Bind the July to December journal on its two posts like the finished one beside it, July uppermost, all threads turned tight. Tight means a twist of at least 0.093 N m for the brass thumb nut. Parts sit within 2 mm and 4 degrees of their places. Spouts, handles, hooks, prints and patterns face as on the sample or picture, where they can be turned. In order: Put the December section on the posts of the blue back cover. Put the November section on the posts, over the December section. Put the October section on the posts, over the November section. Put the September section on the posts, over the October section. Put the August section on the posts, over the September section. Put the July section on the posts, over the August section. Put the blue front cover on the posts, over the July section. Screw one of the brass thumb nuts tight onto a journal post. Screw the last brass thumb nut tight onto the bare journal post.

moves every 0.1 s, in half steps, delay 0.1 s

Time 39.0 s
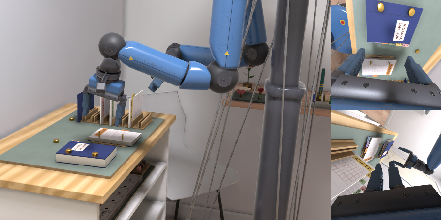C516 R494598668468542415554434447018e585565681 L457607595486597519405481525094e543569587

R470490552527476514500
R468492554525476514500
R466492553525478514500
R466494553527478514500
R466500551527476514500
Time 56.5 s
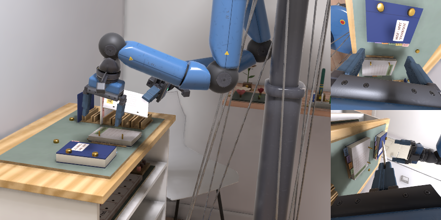C516 R487605642451525416528414458003e591564694 L457607595486597519405481525094e543569587

R484534475473524486500
R484534479475524486500
R485534483477520488500
R485532485479518488500
R487526487483516491500
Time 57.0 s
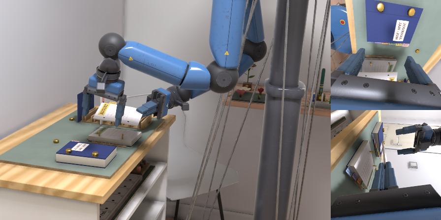C516 R483614635437512424509403477003e586565700 L457607595486597519405481525094e543569587

R491522491487514493500
R494516496490508495500
R498510500
R500502500498502498500
hold
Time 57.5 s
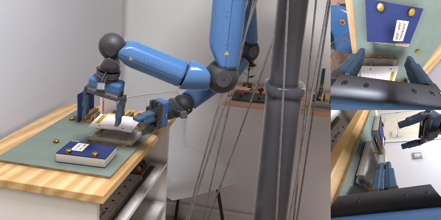C516 R481620633430508429502401487003e580567701 L457608595486597519405481525094e543569587

R500498500500500500500
hold
hold
R500506498
R500512498498500498500
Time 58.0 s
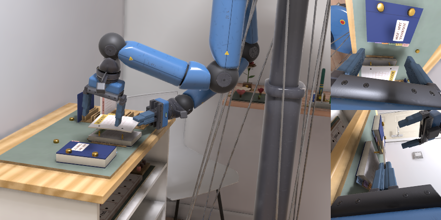C516 R481620633430509430501401487003e580567701 L457607595486597519405481525094e543569587

R500512500
R502512500
R502512500
R500512500
R500508500
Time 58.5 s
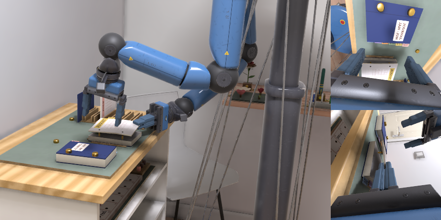C516 R481624633430509429500401488003e578567701 L457607595486597519405481525094e543569587

R500504500
R500502500
hold
hold
R500500500500500498515
hold
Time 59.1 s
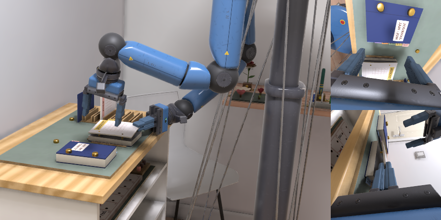C516 R481625633430509429500401488003e577567700 L457607595486597519405481525094e543569587

hold
hold
hold
hold
R506500504
R511500511
